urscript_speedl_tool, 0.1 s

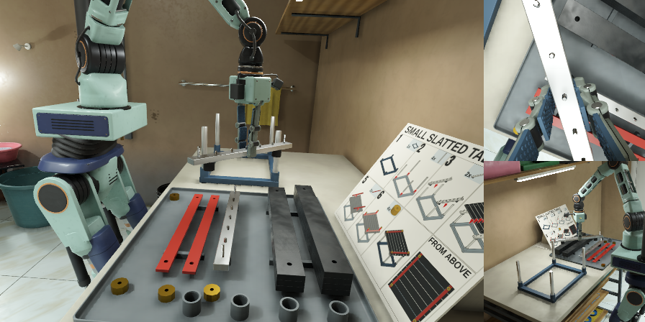R 22 187 766, 1 100 0, 65 0 -76, 27. Base. Camera 362, 1 28 96, 100 -5 0

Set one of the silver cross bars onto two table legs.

speedl(in_tool([0.111, -0.206, -0.118, 0.00, 0.00, 1.20]), a=5)
rq_move(226)
set_base([0.000, 0.000, 0.00])
